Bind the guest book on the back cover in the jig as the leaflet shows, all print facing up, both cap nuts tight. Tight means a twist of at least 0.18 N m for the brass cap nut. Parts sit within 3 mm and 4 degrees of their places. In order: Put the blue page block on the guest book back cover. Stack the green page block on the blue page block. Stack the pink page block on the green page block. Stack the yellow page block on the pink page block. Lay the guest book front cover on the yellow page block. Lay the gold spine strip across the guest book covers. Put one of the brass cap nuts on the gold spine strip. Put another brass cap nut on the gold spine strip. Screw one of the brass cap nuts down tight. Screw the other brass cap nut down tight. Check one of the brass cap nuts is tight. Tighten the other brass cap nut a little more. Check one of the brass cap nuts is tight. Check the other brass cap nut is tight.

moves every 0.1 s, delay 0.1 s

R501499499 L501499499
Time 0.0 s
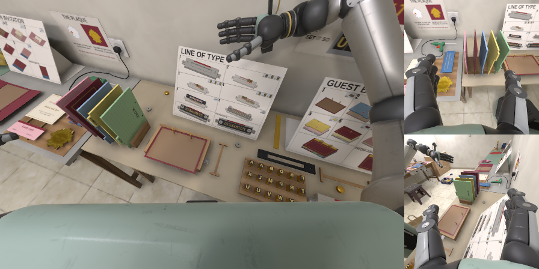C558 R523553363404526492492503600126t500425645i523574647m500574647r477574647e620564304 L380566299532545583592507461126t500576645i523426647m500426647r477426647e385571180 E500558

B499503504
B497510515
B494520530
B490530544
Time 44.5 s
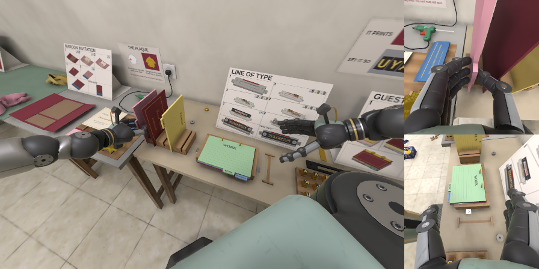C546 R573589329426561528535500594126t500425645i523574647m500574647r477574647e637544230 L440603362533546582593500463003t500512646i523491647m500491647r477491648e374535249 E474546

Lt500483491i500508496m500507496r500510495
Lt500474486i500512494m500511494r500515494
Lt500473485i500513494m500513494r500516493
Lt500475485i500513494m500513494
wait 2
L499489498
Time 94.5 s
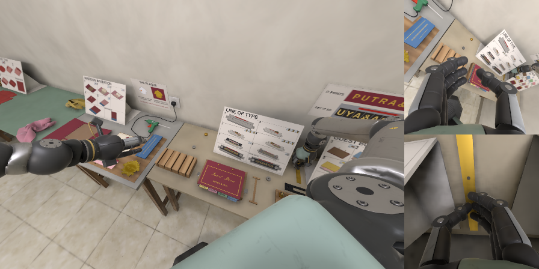C547 R647683364510599496408511537000t500492644i523502646m500506647r477502646e626563310 L448598334544560567583444495016t500518644i523484647m500484647r477484646e365548231 E474546

hold
R501499498499500499500
R503499497499500498500
R505499497499500497500
R505499497499500497500
R504499497499500497500m500497499
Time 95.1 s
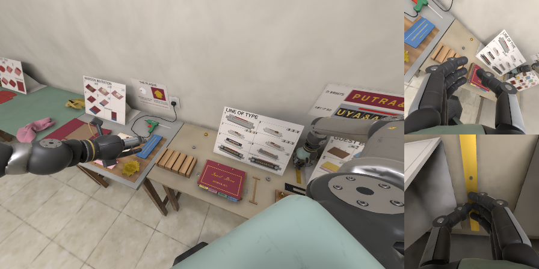C547 R649683364513599495408513537000t500492644i523502646m500506647r477502646e626564311 L448598334544560567583444495016t500518644i523484647m500484647r477484646e365548231 E474546

R504498497499500497500
R505498497499500497500
R505499497499500497500
R504499497499500497500
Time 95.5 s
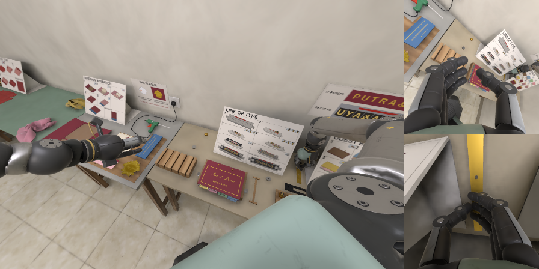C547 R651683363517598493409518536000t500492644i523502646m500507648r477502646e625564311 L448598334544560567583444495016t500518644i523484647m500484647r477484646e365548231 E474546

R504499497499500497500
R502500498
hold
R500501499
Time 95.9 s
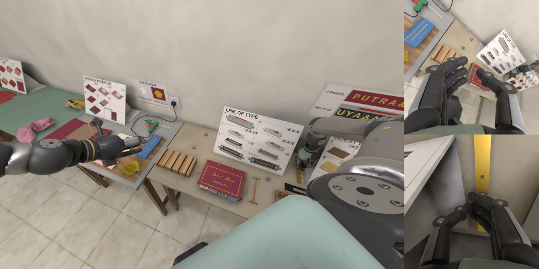C547 R653684362520598492409522536000t500492644i523502646m500507648r477502646e625565312 L448598334544560567583444495016t500518644i523484647m500484647r477484646e365548231 E474546

R500501499
R499502498
R499499499
hold
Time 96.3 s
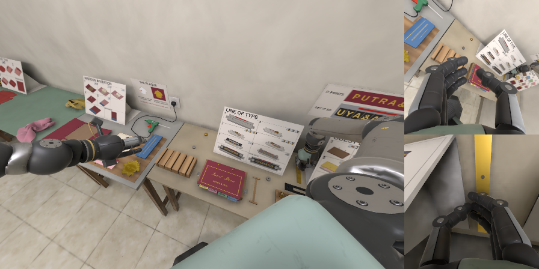C547 R653684362520598492409522536000t500492644i523502646m500505647r477502646e625565312 L448598334544560567583444495016t500518644i523484647m500484647r477484646e365548231 E474546

Rm500498499
hold
hold
hold
R499498499500500501500
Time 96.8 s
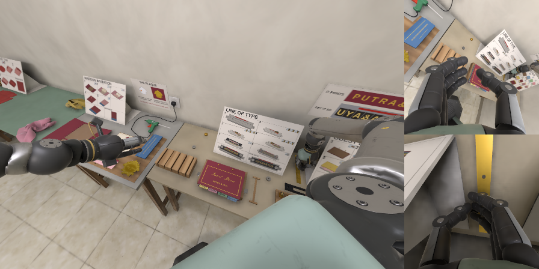C547 R653684362520598492409522536000t500492644i523502646m500507647r477502646e624565312 L448598334544560567583444495016t500518644i523484647m500484647r477484646e365548231 E474546

R496499500501500502500
R494500501501500503500
R494500501501500503500
R494500501502500504500
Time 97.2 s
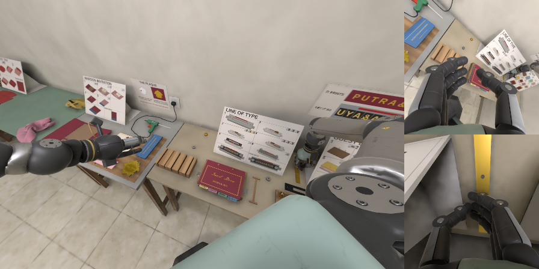C547 R651684363517598493409519536000t500492644i523502646m500506647r477502646e625565312 L448598334544560567583444495016t500518644i523484647m500484647r477484646e365548231 E474546

R494500501502500504500
R494500501502500504500t500502499
R494500501502499503500
R495500500501499503500
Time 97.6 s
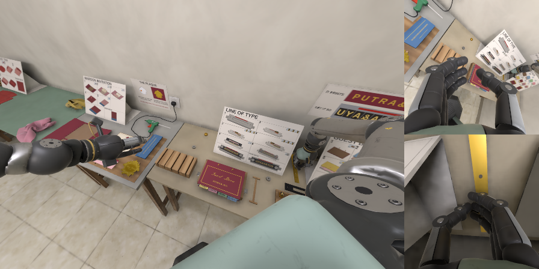C547 R648684364511599496408512536000t500492644i523502646m500506647r477502646e626564311 L448598334544560567583444495016t500518644i523484647m500484647r477484646e365548231 E474546

R496500500
Rt500502499
R499500499
Rm500499500
R499497499t500502499
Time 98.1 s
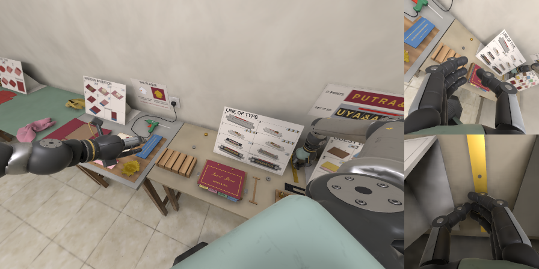C547 R648684364509599496407510536000t500491644i523502646m500505647r477502646e626564311 L448598335544560567583444495016t500518644i523484647m500484647r477484646e365548231 E474546

R499494500
R498493502501501502500
R495493505502501504500m500498499
R493493507503500505500
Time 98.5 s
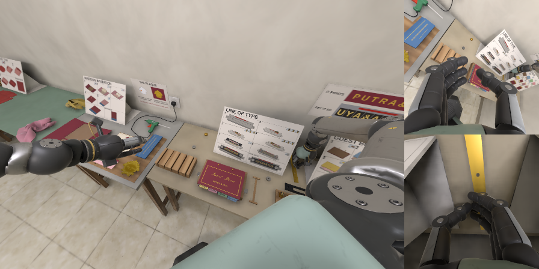C547 R647683365507600497407508537000t500492644i523502646m500506647r477502646e626564310 L448598334544560567583444495016t500518644i523484647m500484647r477484646e365548231 E474546

R493495508503500505500
R494496506502500504500
R497498502501500502500
R499498500t500502499
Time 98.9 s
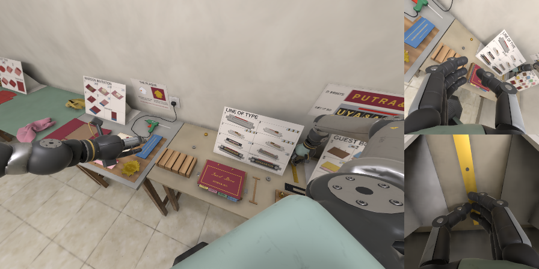C547 R644681369501600500407501537000t500492644i523502646m500507647r477502646e626563310 L448598334544560567583444495016t500518644i523484647m500484647r477484646e365548231 E474546

hold
Rm500497499
hold
Rt500502499
R500499498
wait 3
Rt500501500i500503502m500499499r500503502
Rt500489505i500518507m500513504r500517507
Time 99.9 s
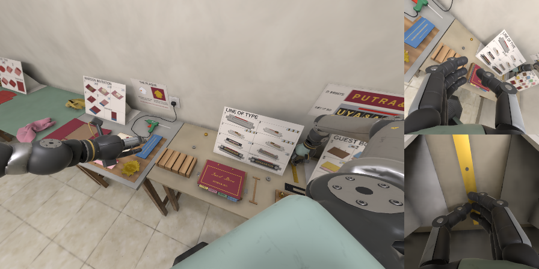C547 R644681369501600500407500537000t500492644i523502646m500507647r477502646e626563310 L448598334544560567583444495016t500518644i523484647m500484647r477484646e365548231 E474546

Rt500464508i500553506m500531506r500555506
Rt500442504i500585490m500553503r500587489
Rt500448499i500580478m500555496r500576481
Rt500460494m500540494r500547480
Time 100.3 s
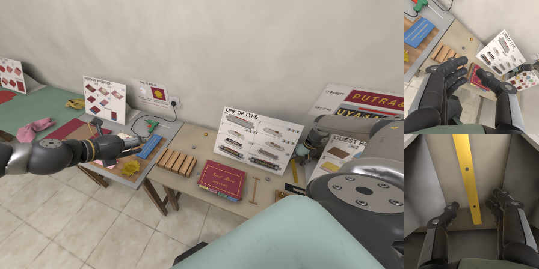C547 R644681369501600500407500537071t500455653i523565651m500544654r477567651e626563310 L448598334544560567583444495016t500518644i523484647m500484647r477484646e365548231 E474546

Rt500477493i500523485m500521494r500519487
Ri500510492r500512490
hold
Rt500500498m500498499
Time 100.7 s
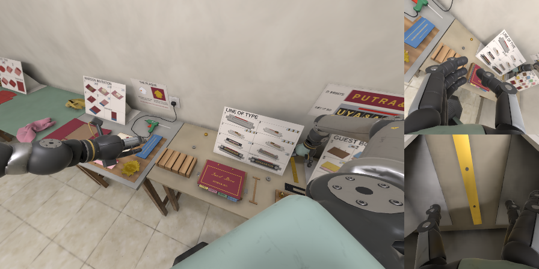C547 R644681369501600500407500537126t500427646i523602630m500573647r477599632e626563310 L448598334544560567583444495016t500518644i523484647m500484647r477484646e365548231 E474546

R499498499500500501500t500504499m500494500
Rt500508500m500491500
Rt500510500m500490500r500501500
R499499499t500510500m500490500
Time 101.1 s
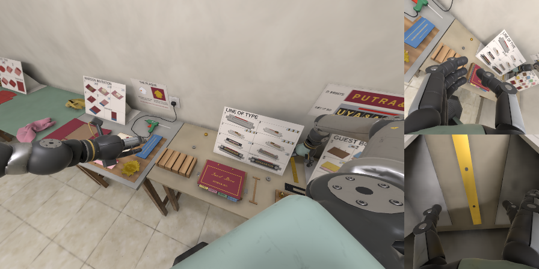C547 R644681369500600500407500537113t500433645i523599633m500564647r477603629e626563310 L448598334544560567583444495016t500518644i523484647m500484647r477484646e365548231 E474546

Rt500508499m500490499
Rt500506499m500489499
R500499498t500506500m500489500
Rt500506500m500489500
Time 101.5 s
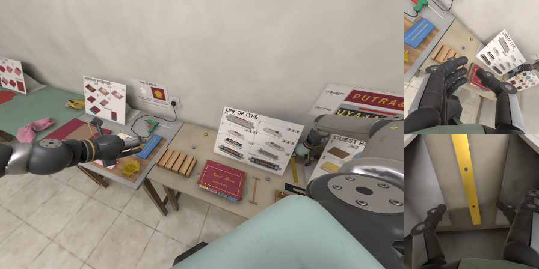C547 R644681369500600500407500537094t500441645i523599633m500553646r477603629e626563310 L448598334544560567583444495016t500518644i523484647m500484647r477484646e365548231 E474546

Rt500508500m500489495
Rt500508499m500488490
R499499498t500509500m500489487
R499499498500500501500t500509497m500490488
